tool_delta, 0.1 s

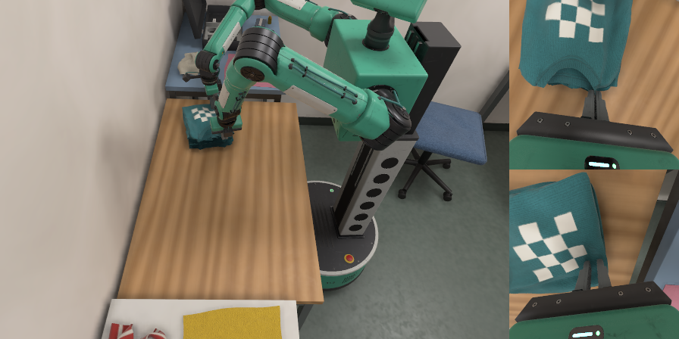R -130 934 1152, 6 100 2, -25 0 97, 12. L -69 931 961, -8 94 32, 97 0 26, 1. Base. Camera 999, 4 76 65, 100 -5 0

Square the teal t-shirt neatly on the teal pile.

R500500500 L497500501500503500499 B500500500
